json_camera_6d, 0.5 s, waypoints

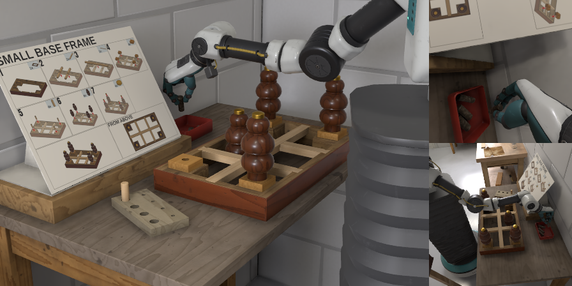R -92 -121 1700, 1 67 74, -100 1 1, 7, tips 15 35 124, 24 57 126, 6 57 125, -10 43 56, -22 42 51. Base. Camera 566, -1 -94 -34
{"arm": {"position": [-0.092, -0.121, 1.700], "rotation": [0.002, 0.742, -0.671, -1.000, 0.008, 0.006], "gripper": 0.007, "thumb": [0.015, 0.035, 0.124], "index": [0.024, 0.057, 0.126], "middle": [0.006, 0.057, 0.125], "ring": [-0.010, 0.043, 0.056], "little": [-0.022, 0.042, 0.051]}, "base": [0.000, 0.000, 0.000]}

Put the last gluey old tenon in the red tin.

{"arm": {"position": [-0.089, -0.100, 1.712], "rotation": [0.002, 0.741, -0.671, -1.000, 0.008, 0.006], "gripper": 0.000, "thumb": [0.017, 0.049, 0.120], "index": [0.022, 0.047, 0.122], "middle": [0.006, 0.051, 0.122], "ring": [-0.010, 0.043, 0.056], "little": [-0.021, 0.042, 0.051]}, "base": [0.000, 0.000, 0.000]}
